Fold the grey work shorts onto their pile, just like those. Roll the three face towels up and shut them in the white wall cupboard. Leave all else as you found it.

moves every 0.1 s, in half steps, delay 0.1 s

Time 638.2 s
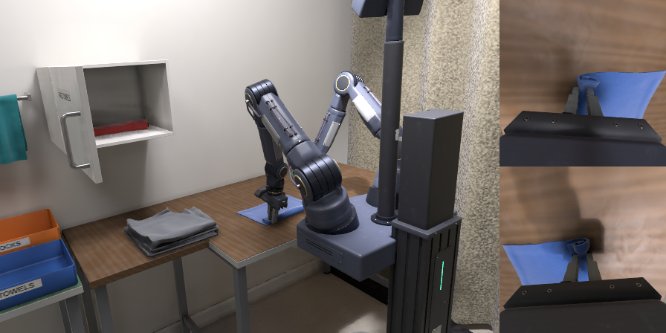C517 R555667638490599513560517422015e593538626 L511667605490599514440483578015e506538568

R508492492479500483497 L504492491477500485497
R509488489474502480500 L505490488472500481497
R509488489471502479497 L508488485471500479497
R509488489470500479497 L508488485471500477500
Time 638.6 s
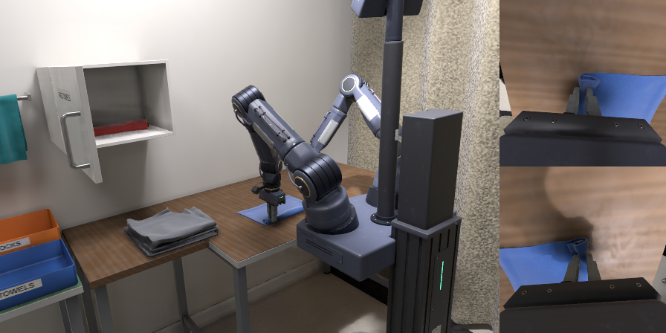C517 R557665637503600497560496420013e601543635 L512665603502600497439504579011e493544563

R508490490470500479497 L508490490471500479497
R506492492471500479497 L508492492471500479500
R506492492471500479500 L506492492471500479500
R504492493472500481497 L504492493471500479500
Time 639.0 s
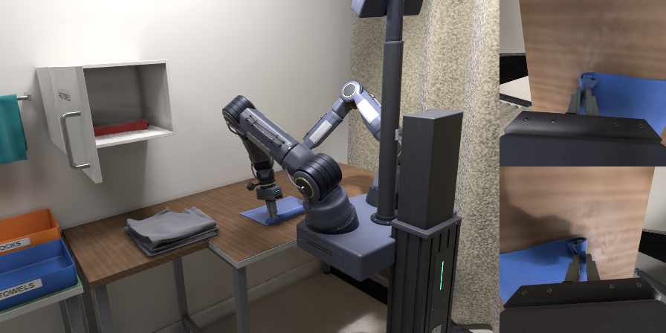C517 R558664635518595476558470424011e602551641 L513664602517596476442529576008e486552563

R504492493474500480500 L504492493471500479500
R505492495473500478500 L505492495471500479500
R503492495471500479500 L503492495473500478500
R503492497471500479500 L503492497471500479500
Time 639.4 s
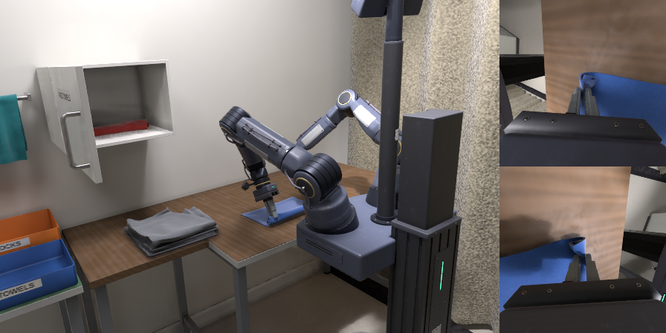C517 R559662635532585458551447432010e597561644 L514662601531585458448552568008e484561567

R501492498472500481500 L501492498472500481500
R500494500471500479500 L500494500472500481500
R497496505473500478500 L497496503471500479497
R494498510473500478500 L494498508471498479500
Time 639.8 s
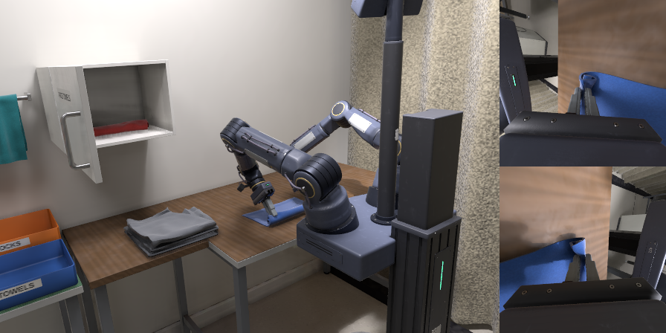C517 R558661635543569442542428445010e591573645 L514661601543569442458572555008e484573573

R493500512474500480500 L492500510474500480500
R491502513482500486500 L491502511482500486500
R491506513490498492500 L489506513490500492500
R491508513500498500500 L489508513498500501500
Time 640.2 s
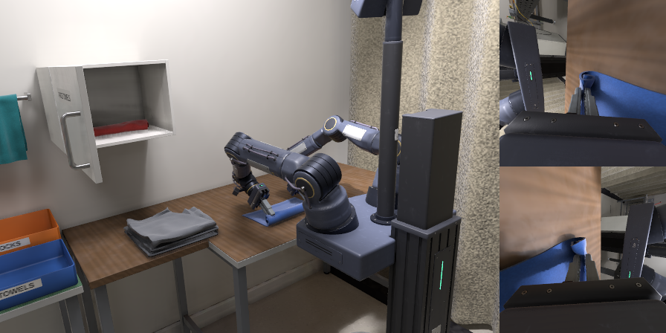C517 R556661638550556434534417455010e584586644 L511661604550556434466583545006e487584578

R489514513505500505500 L489512513505500505500
R488514516513500509500 L488514516511500509500
R490514515513500509500 L488514516513500511500
R494506510510500508500 L494508510
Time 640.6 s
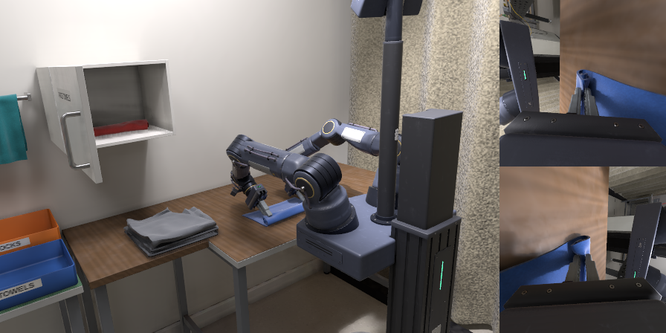C517 R553664641547562438538422451010e583586644 L509664608547562438462578549006e488585579

L499502502505500503500
hold
hold
R500500500500500500514
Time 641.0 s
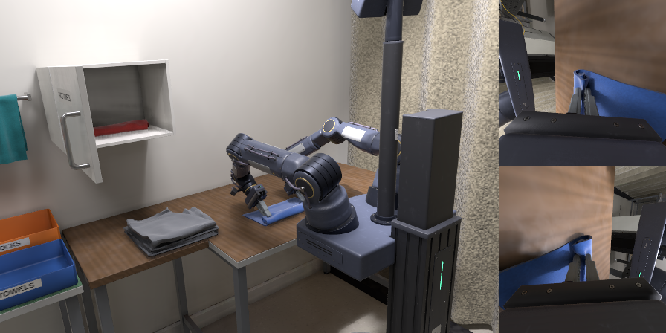C517 R553665642546564439539423449010e584585644 L509665608547564439461577551006e487584579

hold
hold
hold
hold
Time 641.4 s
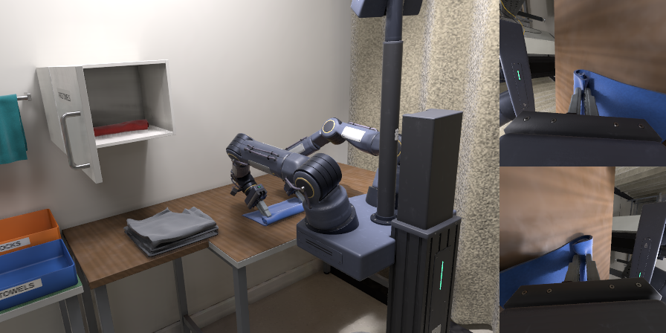C517 R553665642547564439539423449023e583586644 L509665608547564439461577551006e487584579

hold
R501500498
R503498495
R505496495
R505496495
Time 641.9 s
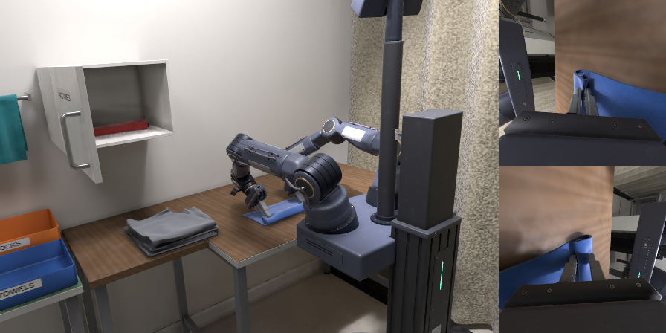C517 R553664642547564439539423449024e584585644 L509665608547564439461577551006e487584579

hold
R501498498
R500496500502500501500
R492492510508500506500
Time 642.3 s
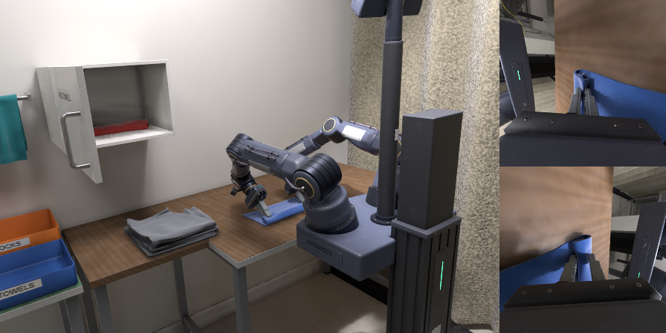C517 R553664642546564439539423449024e584584644 L509665608547564439461577551006e487584579

R485488521516500512500
R486482518521500517500
R492478510526500518500
R499476502528500519500
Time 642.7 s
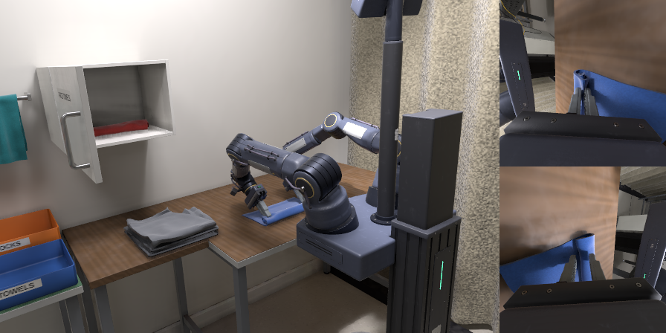C517 R551661645540575447545433441024e587575644 L509665608547564439461577551006e487584579

R501474498529500521500
R505476495527500522500
R506482492529500521507
R506490492529500521500
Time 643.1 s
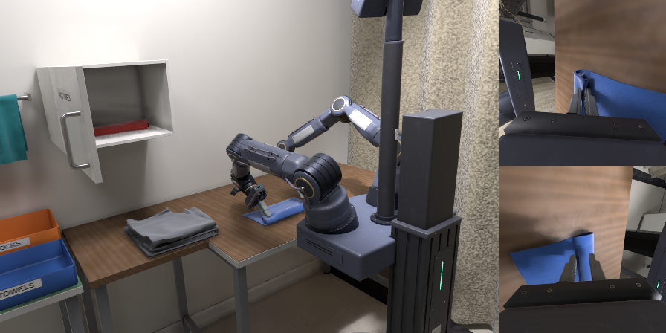C517 R551657645528589463554454429024e596558642 L509665608547564439461577551006e487584579

R506496490529500521500e536448488
R509500489526500520500
R511502487529500521500
R512502484529500521500
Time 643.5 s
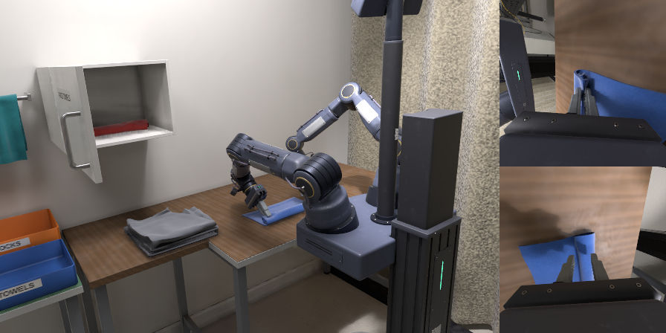C517 R553657643514597482559477423031e603547639 L509665608547564439461577551006e488584579

R513500480529500521500
R515500479526500520500
R515500477526500520500
R510498483516500514500
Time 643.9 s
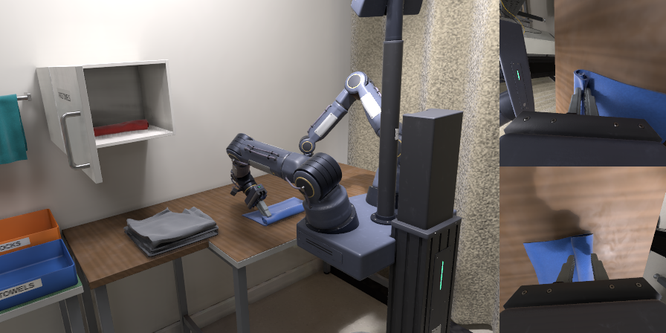C517 R555657639499600502561502421031e605536631 L509665608547564439461577551006e488584579

hold
hold
hold
R503510495504500501500
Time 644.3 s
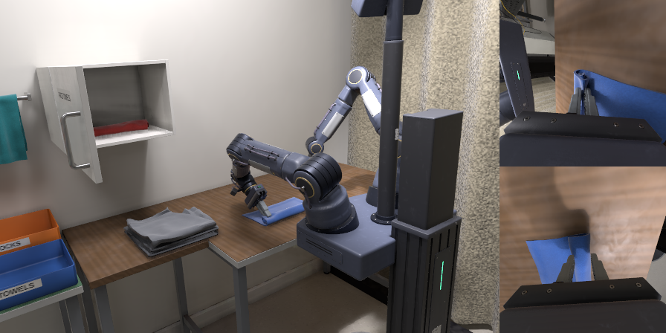C517 R556657638494600507560509421031e605535629 L509665608547564439461577551006e488584579

R504518491507500504500
R504524491508500506500
R503522495507500504500
R501524498
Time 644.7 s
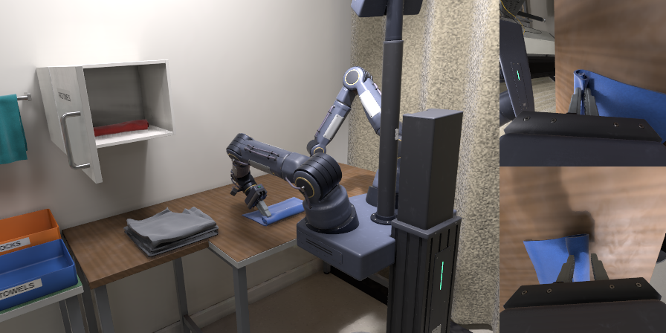C517 R557661637492599511560514421031e599534627 L509665608547564439461577551006e488584579

R499524498
R501526502
R501524502
R502516501
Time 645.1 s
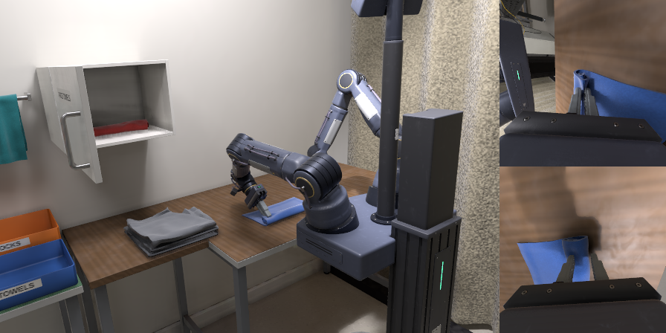C517 R556666637491599512560515422031e594537627 L509665608547564439461577551006e488584579

R502506499500500500497
hold
R502504499502500499500
R502504499502500501500
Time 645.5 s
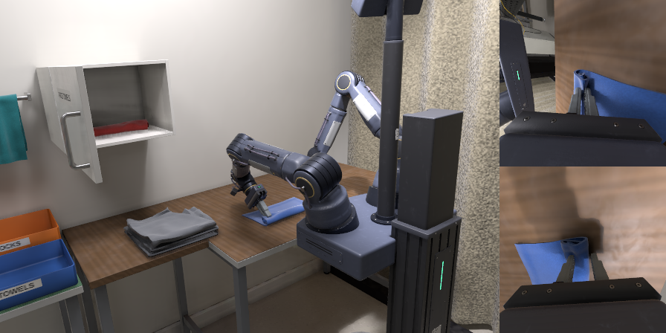C517 R556667637491599513560516422031e593537626 L509665608547564439461577551006e488584579

R504504499502500501497
R503502497
R505502496502500499497
hold
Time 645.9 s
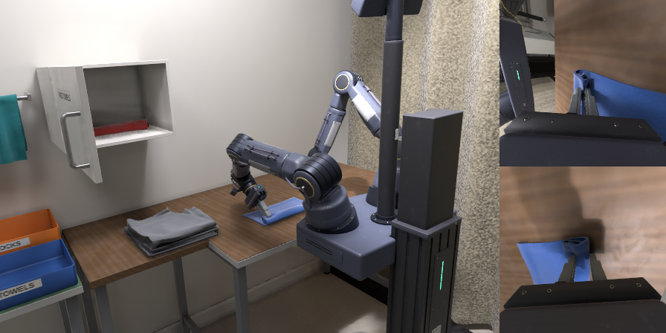C517 R556667637489598515560518422024e591536624 L509665608547564439461577551006e488584579

R505502496500500500497
hold
R503504497500502500497
R503504497
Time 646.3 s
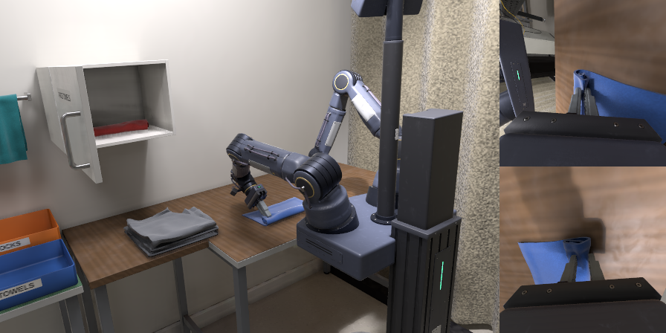C517 R556667637488598515560519422019e590536623 L509665608547564439461577551006e488584579

R503502497499500498497
hold
R504504499499500498497
hold
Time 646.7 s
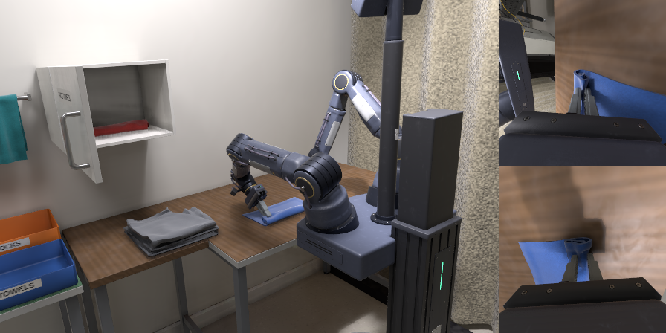C517 R556667637488598515560519422016e590536623 L509665608547564439461577551006e488584579

R505504496499500498497
L499500498500500500516
R506504498498500501497
hold
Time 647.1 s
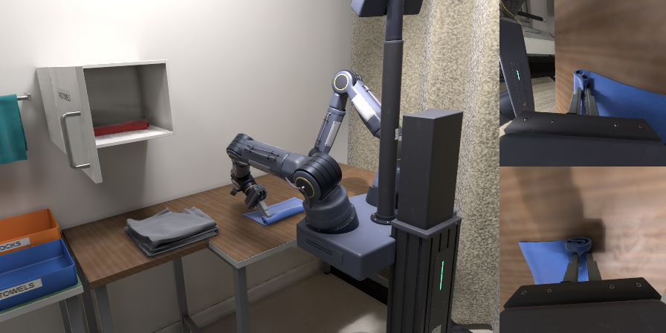C517 R556667637489598515560519422014e591536623 L508665608547564439461577551006e488584579

R503504497499500498497 L502498499
R503504497 L502498499
R503504497499500498497 L503496497
L506492492
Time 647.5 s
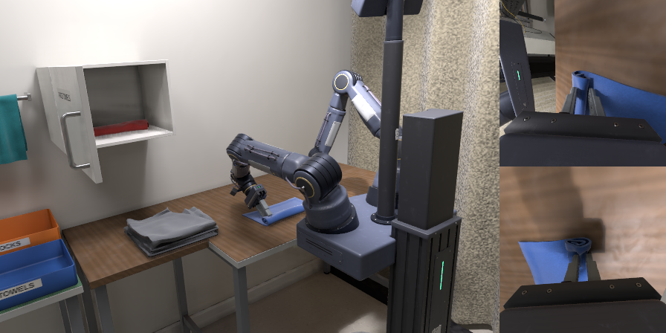C517 R556667637489598515560519422012e591536623 L508665608547564439461577551022e487584579

R505504496500500500497
hold
R504504499499500498497
R504504499 L501496502502500501500
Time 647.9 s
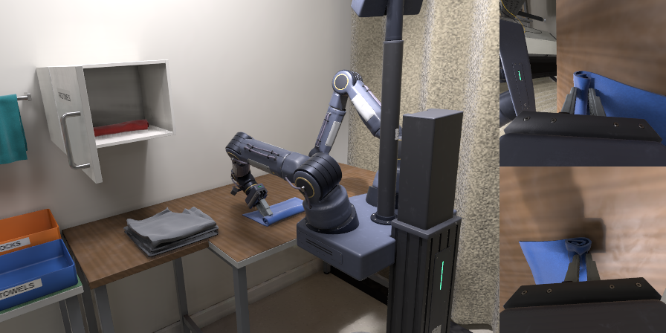C517 R556667637488598516560520422011e590536623 L509664607547564439461577551022e487583578

L491492513508500506500
L483486523516500512500
L487482520523500517500
L494480510526500518500
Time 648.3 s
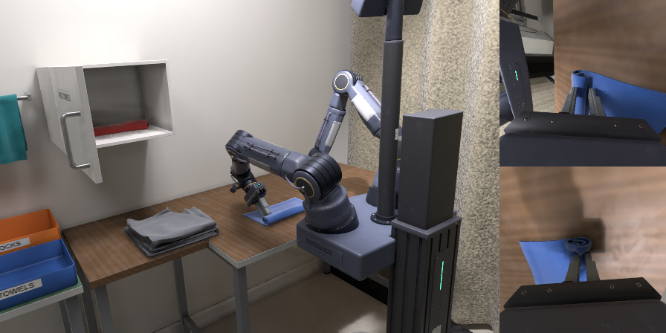C517 R556667637488598515560519422011e591536623 L507662611543571444456570556022e487577577

L498478501526500520500e487436466
L501476498527500522500
L505476495529500521500
L507480494529500521509
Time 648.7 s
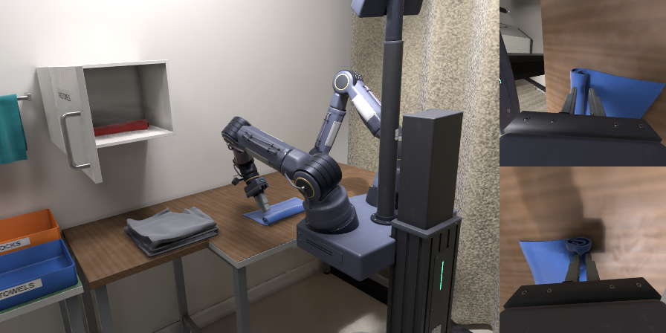C517 R556667637488598515560519422011e591536623 L506658611531586459448551568022e485562569

L507490494528500519500
L506498492527500522500
L508502490527500522500
L509500487529500521500
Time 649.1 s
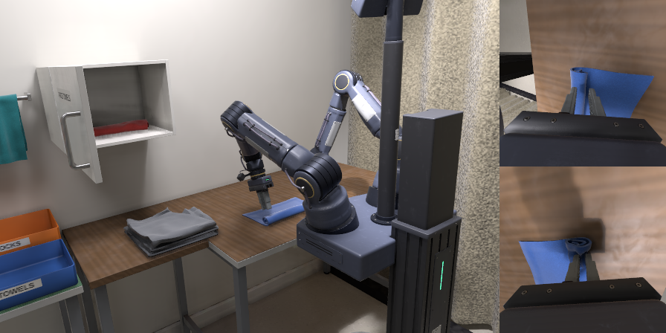C517 R556667637488598515560519422011e591536623 L507657610517596477442528576031e487550562

L510500485529500521500
L514500482529500521500
L516500481529500521500
L516500481526500520500
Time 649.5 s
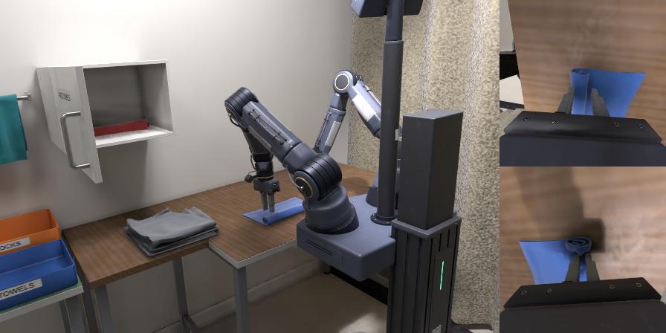C517 R556667637488598515560519422011e591536623 L510657607502600497439503579031e494539558

L511500487516502512500
hold
hold
hold
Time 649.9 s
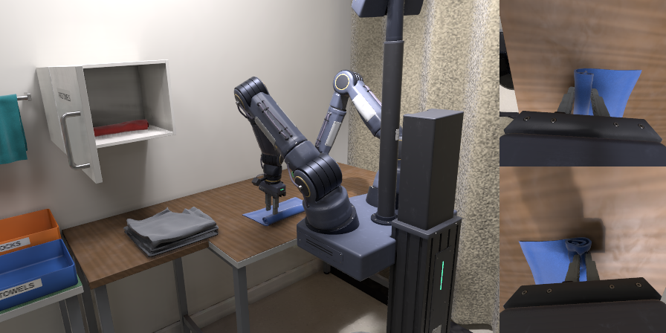C517 R556667637488598515560519422010e591536623 L511657605494600507440491579031e498535558

L505508495505498503497
L508518492508498506500
L509522494508500506500
L504522499507500504500
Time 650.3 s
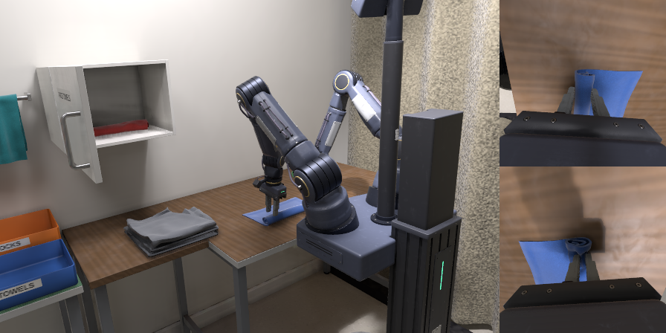C517 R556667637488598515560519422011e591536623 L512660604492599510440487579029e502534561

L502524499
L501524498
L500526500
L498524501
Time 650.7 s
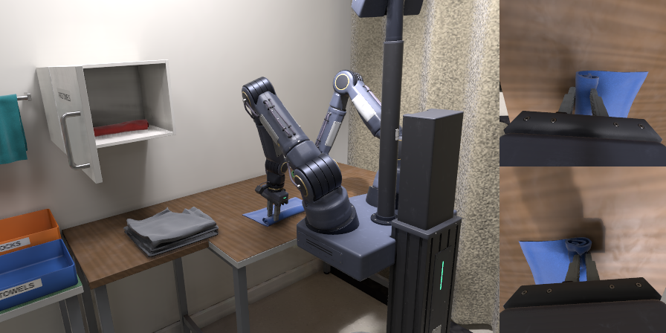C517 R556667637488598515560519422010e591536623 L512665604491599513440484578028e504536566

L500516500
L502506499500500500497
hold
L502504499500500500500
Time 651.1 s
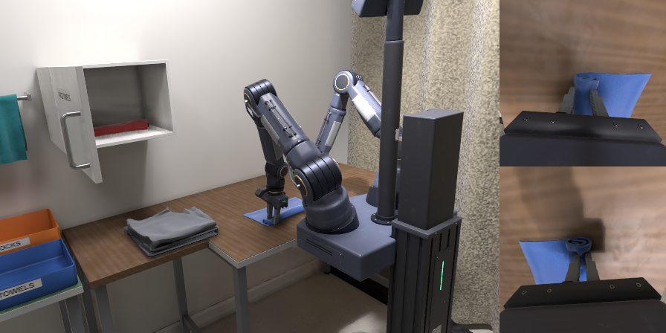C517 R556667637488598515560519422010e591536623 L512667604490599513440484578028e505537567

L501504498501500502500
L501504498502500501497
L501502498502500501497
hold
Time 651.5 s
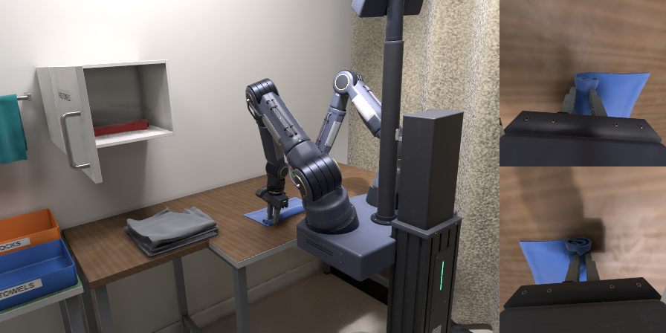C517 R556667637488598515560519422011e591536623 L512667604489598515440482578024e508536568

L501502498500500500497
hold
L501502498500500500497
hold
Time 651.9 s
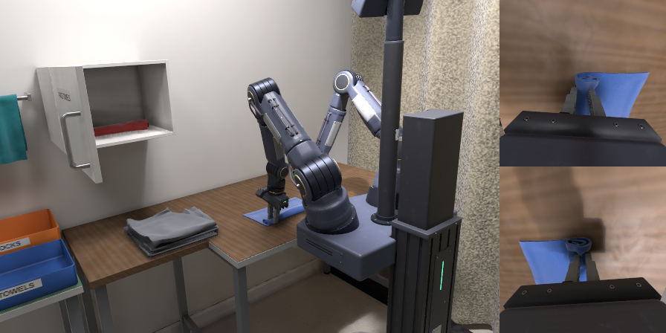C517 R556667637488598515560519422010e591536623 L512667604489598515440481578020e508536568

L501504498500500500497
hold
L501504498498500501497
hold
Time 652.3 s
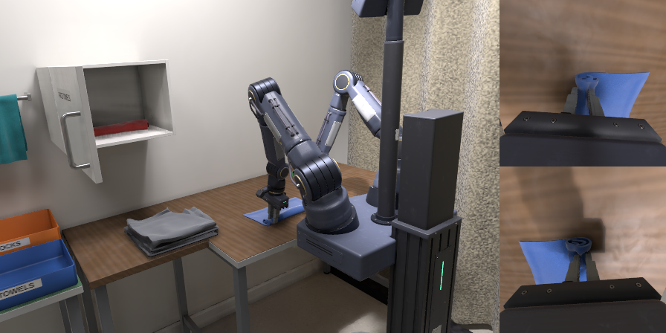C517 R556667637488598515560519422010e591536623 L512667604489598516440481577017e509536568

L499502498500500500497
hold
L499504498500502500497
hold
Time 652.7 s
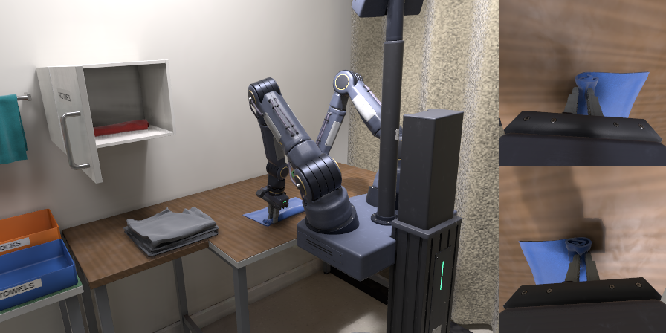C517 R556667637488598515560519422010e591536623 L512667604489598516440481577015e509536568

R504504499497502497500 L499502496498500501497
R507500496489502491500 L501498496488500493500
R509496494479502483500 L502496493475500486497
R509494494471502479497 L503492489470502481500
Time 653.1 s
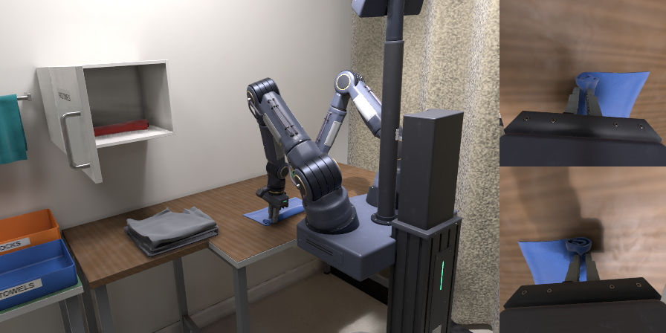C517 R557666637492599511560514421010e597539630 L512666604492599511440486579012e501539565

R510492491469502477500 L507490486470502479497
R509490489471500479500 L507492488471502479500
R509490489471500479500 L505492488471502479500
R508492490470500479500 L506492490471500479497
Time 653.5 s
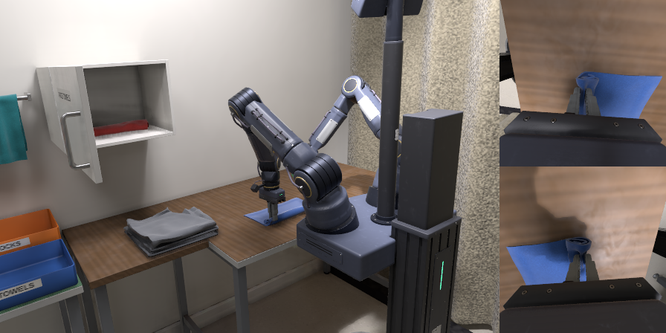C517 R558664636507599491559489420008e603546638 L513665603506599491441511580010e490546562

R506494492470500479500 L506492492469500477500
R505494495471500479500 L504494493470500479500
R505492495471500477500 L502492493471500479500
R505492495471500479497 L503492495473500478500
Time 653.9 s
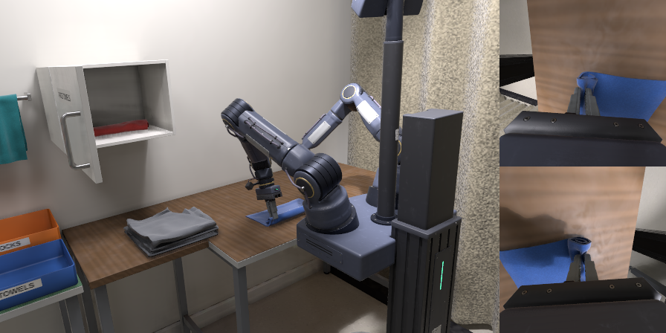C517 R558663634522593471556463425007e601555643 L514663601521593470444536575009e485555565

R503492495471500479500 L501492496471500479500
R501492498471500479500 L501494498471500479500
R502494499472500481500 L501494498472500481500
R501494502472500481500 L500494500472500481500
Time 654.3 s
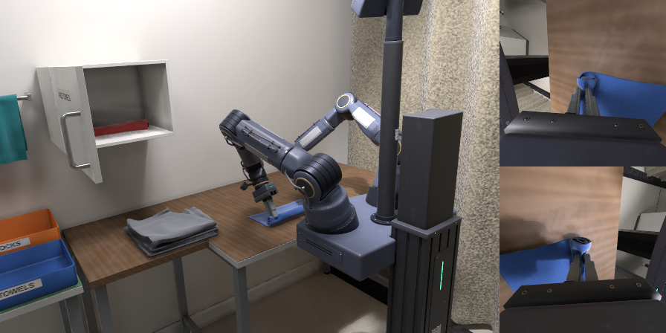C517 R559662634535581453548441435007e596565645 L514662601535581453452559565009e484565569

R499496504471500479500 L497494503472500481500
R495496505473500478500 L493496506472500481500
R494500508474500480500 L492500508472500481500
R493502512479500483500 L492502510477500483500
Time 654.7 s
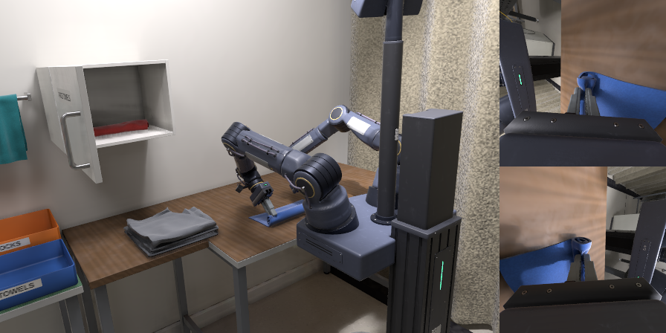C517 R558661635546564438538423448006e588579646 L513661602545564439461576552009e486578576

R492504515487500489500 L491504511485500490500
R492506515497500497507 L489508513496500499500
R492512515505500503500 L489512513503500503500
R490514515510500508500 L488514516510502508500
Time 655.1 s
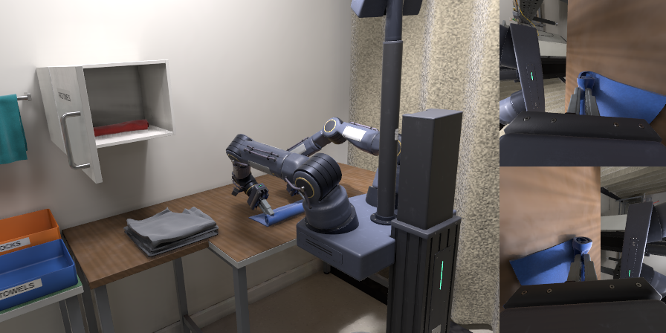C517 R556662639549556434533417454005e584587644 L511662605549557434466583545008e488586579

R488514516513500511500 L488514516515500510500
R492508510510498508500 L492508510511500509500
hold
hold
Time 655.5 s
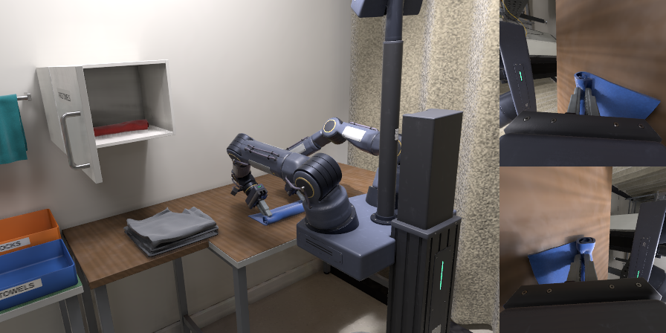C517 R553664641546563438538423449006e584586644 L509664608546564438462577551009e488584579

R502500499
hold
hold
R502500499502500499516
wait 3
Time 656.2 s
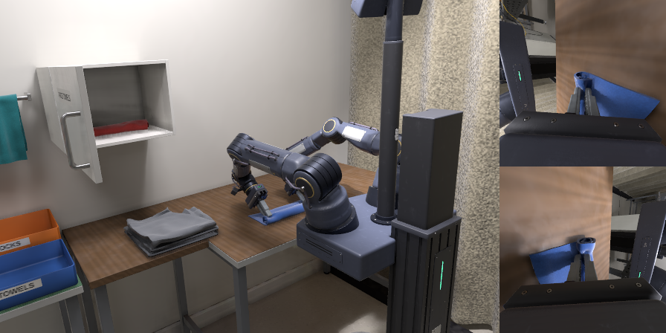C517 R554665641546564438538423449015e584586644 L509664608546564438462577551009e488584579

L499500498
R501500498
R503498495
R504494493
R504492493
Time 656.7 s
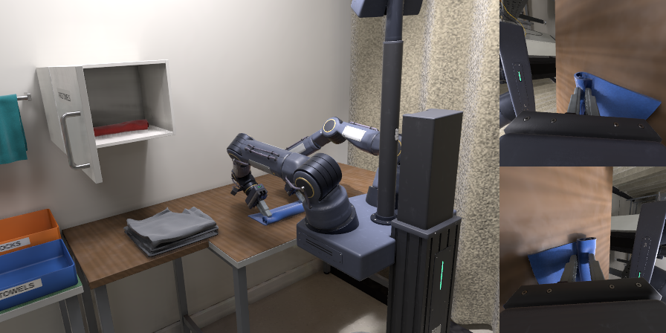C517 R554664641547564438538423449022e585585644 L509665608545564438462577551009e488584579

hold
hold
hold
R497496505504500505500
R488490518513500509500
